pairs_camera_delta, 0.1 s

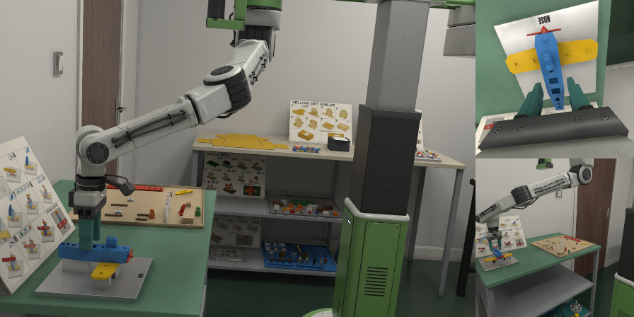R -339 185 1172, -8 98 20, 0 20 -98, 48. Base. Camera 528, 7 -98 -20

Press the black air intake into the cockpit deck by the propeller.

position x=+2 y=-24 z=+3 rotation rx=+0.2 ry=-1.0 rz=+0.0 | base forward=+0 left=+0 turn_left=+0.0
